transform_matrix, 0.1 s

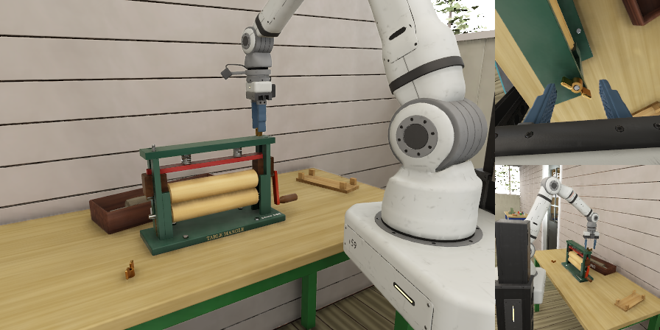R 266 -443 265, 0 -1 -100, 5 -100 1, 56. Base. Camera 449 494 390, -15 -96 -24, -99 16 -2
matrix: 0.999 0.052 -0.005 0.266 0.052 -0.999 -0.009 -0.443 -0.005 0.009 -1.000 0.265; gripper: 0.056
base: 0.000 0.000 0.000

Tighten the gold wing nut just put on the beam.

matrix: 0.979 -0.202 0.001 0.265 -0.202 -0.979 -0.006 -0.442 0.002 0.005 -1.000 0.266
